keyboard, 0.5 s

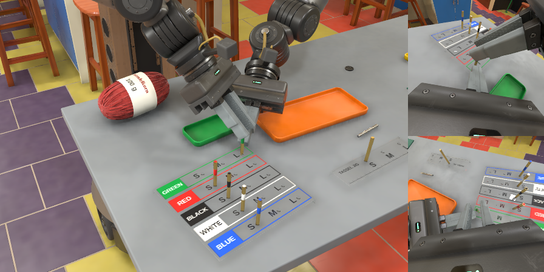R 68 454 605, 60 74 -30, -45 0 -89, 20. L 72 499 630, -28 49 -83, -95 0 32, 0. Camera 525, 0 62 79, 100 1 0

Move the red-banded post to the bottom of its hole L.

R> a27 r28 s45
